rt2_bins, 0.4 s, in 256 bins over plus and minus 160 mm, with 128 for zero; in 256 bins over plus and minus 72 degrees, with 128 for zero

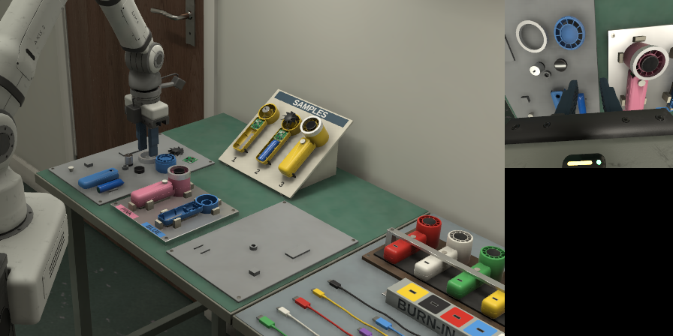R 541 -233 90, 0 0 -100, -75 -66 0, 32. Base. Camera -1230 -451 942, 89 -1 -45, 0 -100 2

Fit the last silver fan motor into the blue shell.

0 179 163 113 128 128 128 181 128 128 128
